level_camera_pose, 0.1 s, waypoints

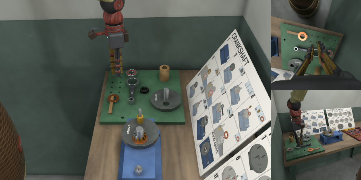R -96 642 887, -2 100 -3, -23 2 97, 13. Camera 743, -3 64 77, 100 4 0
R476661472498600497477502597013

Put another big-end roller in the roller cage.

R471668486499600500479500598012
